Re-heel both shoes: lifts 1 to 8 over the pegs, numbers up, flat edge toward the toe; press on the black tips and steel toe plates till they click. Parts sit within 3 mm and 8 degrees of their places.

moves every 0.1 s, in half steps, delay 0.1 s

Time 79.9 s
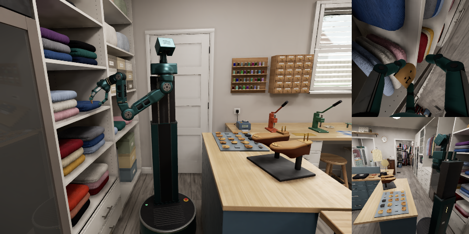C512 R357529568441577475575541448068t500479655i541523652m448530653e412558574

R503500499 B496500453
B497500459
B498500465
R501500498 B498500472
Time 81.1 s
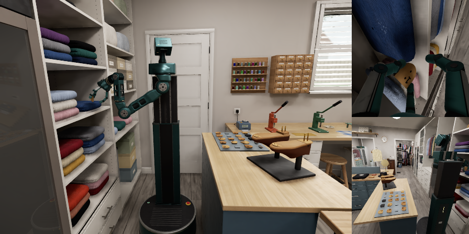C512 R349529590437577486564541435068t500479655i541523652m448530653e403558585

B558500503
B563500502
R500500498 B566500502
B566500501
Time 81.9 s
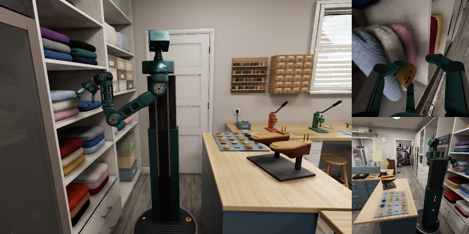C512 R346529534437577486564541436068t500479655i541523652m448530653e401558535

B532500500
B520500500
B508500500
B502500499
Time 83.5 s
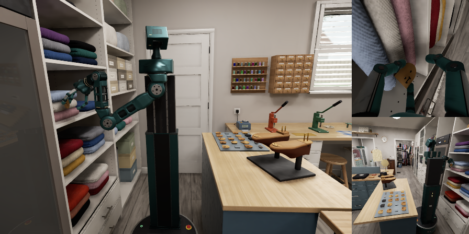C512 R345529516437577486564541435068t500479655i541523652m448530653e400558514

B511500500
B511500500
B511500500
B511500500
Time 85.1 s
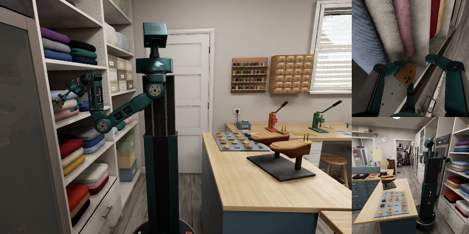C512 R345529500437577486565541436068t500479655i541523652m448530653e399558498

B502500499
hold
hold
B501500500
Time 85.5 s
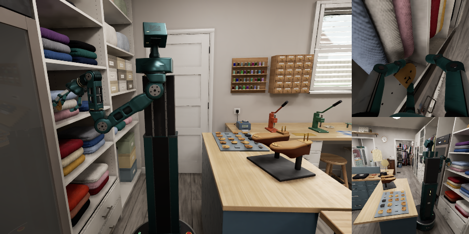C512 R345529499437577486564541435068t500479655i541523652m448530653e399558497

B502500500
B503500500
B504500500
B505500500
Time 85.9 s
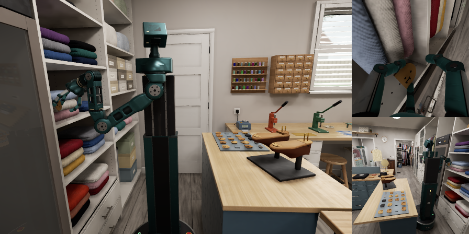C512 R345529498437577486564541435068t500479655i541523652m448530653e399558496

B505500500
B505500500
B505500500
Rm499500499 B505500500
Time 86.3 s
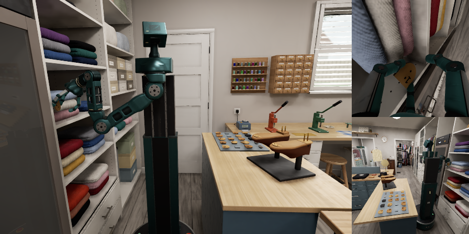C512 R345529497437577486564541435068t500478655i541523652m449529653e399558494

Rm498501498 B504500501
R499500494500500500500m497502498 B504500501
Rm497502498
Rm496502499 B502500500
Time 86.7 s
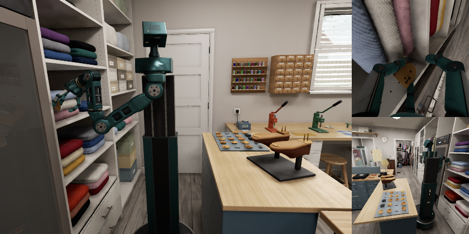C512 R345529496437577486564541435068t500478655i541523652m449529651e399558493

Rm495503501
R497500485m496502502
Rm498501502
Rm498501502
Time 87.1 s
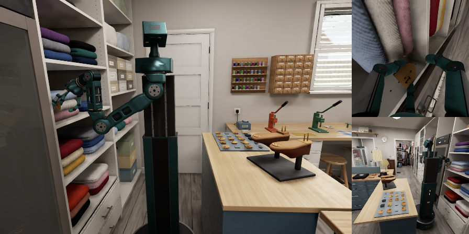C512 R345529496437577486564541435068t500478655i541523652m449529652e399558492

Rm497502502
hold
Rm496502500
Rm495503499
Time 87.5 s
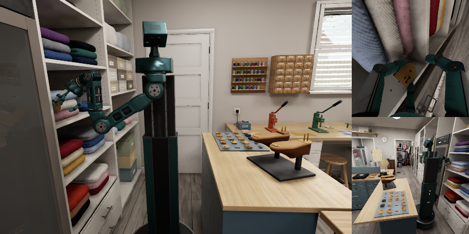C512 R345529496437576486564541435068t500478655i541523652m449529654e399558493

Rm495503497
Rm494503496
Rm494503495
R499500494m493504497
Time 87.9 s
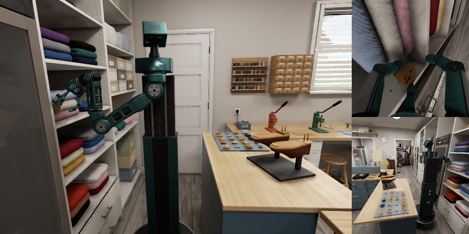C512 R345529496437577486564541435068t500478655i541523652m449529651e399558493

R499500494m493504499
Rm497502502
Rm503498504
R498500489m507496504
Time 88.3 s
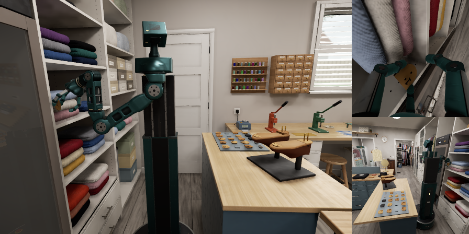C512 R345529497437577486564541435068t500481654i541523652m447531650e399558493

Rm507496504
Rm507496504
Rm508496503
hold
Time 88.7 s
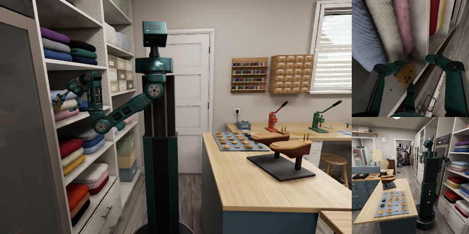C512 R346529496437576486564541435068t500479655i541523652m448530654e399558493

Rm508496499
R497502495500500500500m503498498
Rm498501497
Rm496502496
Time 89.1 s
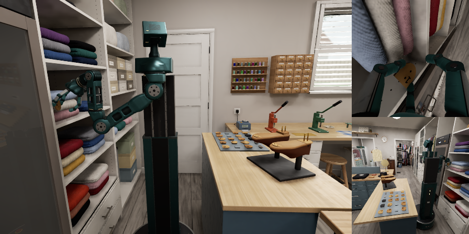C512 R345529497437576485564541435068t500479655i541523652m448530654e399558494

Rm497502496
Rm499501497
Rm501499499
Rm504498502
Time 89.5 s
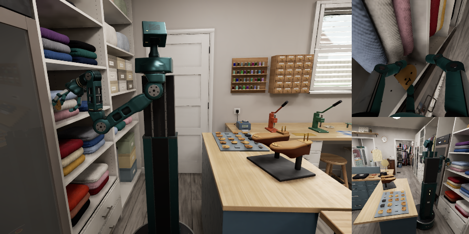C512 R345529497437576486564541435068t500482654i541523652m446531649e399558494

R501502494m507496504
R512520494500500498500m507496504
R524544495501500496500m507496504
R540570495499500494500m508495504
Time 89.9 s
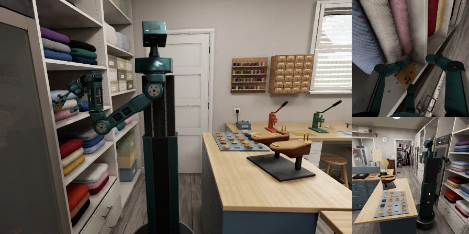C512 R347531496437577486564540435068t500482654i541523652m446531652e400559494

R554586496498498491500m511494503
R556594490497498487500m514492501
R549590476493496484500m511494499
R533574444484492488500m507496499
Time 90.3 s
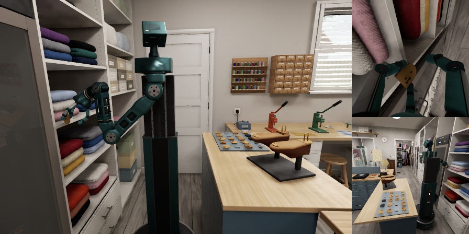C512 R357550494443581484568535435068t500482654i541523652m446531655e411573494

R520552412475488492500m503498498
R514532394470486495500
R517518391468486497500
R521508390466486498500m506496499
